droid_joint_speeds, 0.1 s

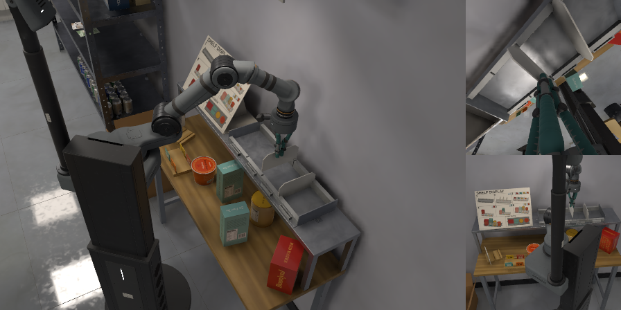R joints 50 24 38 79 -21 75 -48, 279 -531 373, 0 0 -100, -73 -68 0, 7. Torso joints 939. Base. Camera -974 -605 1512, 72 15 -68, 24 -97 4

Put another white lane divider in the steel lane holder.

[-0.03, 0.02, 0.05, 0.04, 0.04, -0.11, 0.04, 1.00, 0.000, 0.000, 0.000, 0.00]
